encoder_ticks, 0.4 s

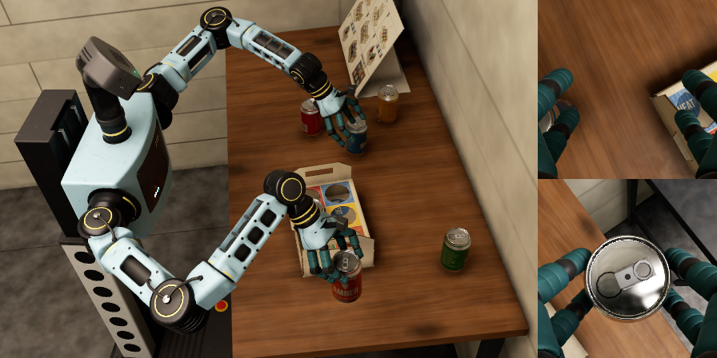R joints 89 46 -67 99 -123 102 -21, 590 -257 304, 53 -25 -81, -43 -90 0, 52, tips 19 -33 130, 19 35 131, -19 34 131, -19 -34 131. L joints 117 62 -118 102 -94 51 -63, 595 272 210, 55 -16 -82, -27 -96 0, 81, tips 18 49 131, 19 -49 131, -19 -49 131, -19 49 131. Torso joints 633. Base. Camera 616 -998 1353, -15 68 -72, 99 11 -9
3057,2566,1289,3176,644,3203,1803,52,19,-33,130,19,35,131,-19,34,131,-19,-34,131,3383,2752,704,3213,979,2633,1335,81,18,49,131,19,-49,131,-19,-49,131,-19,49,131,633,0,0,2048

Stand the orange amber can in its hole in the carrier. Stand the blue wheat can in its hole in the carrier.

3129,2593,1272,3182,676,3293,1879,37,19,-2,120,21,-12,109,-17,-13,109,-17,12,110,3377,2762,703,3180,990,2620,1297,82,18,49,131,19,-49,131,-19,-49,131,-19,49,131,633,0,0,2048
